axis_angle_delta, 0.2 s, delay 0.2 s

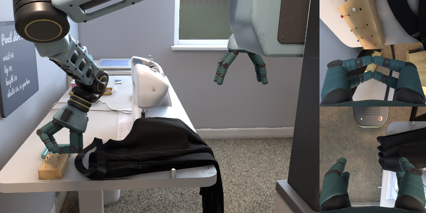R 410 22 241, 0 0 -100, 0 100 0, 112, tips 19 -66 131, 19 66 131, -19 66 131, -19 -66 131. L 280 542 70, -33 44 -83, -37 -87 -32, 0, tips 19 6 109, 19 -6 109, -19 -6 109, -19 6 109. Camera -519 335 425, 96 -8 -27, -8 -100 1

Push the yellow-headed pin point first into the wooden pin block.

right position: 0.0 0.0 0.0; rotation: 0.77 -0.64 0.04 0.1
left position: 0.0 -0.5 -0.5; rotation: -0.47 -0.63 0.62 21.1; thumb: 0.0 -0.2 -0.1; index: 0.0 0.2 -0.1; middle: 0.0 0.2 -0.2; ring: 0.0 -0.2 -0.2
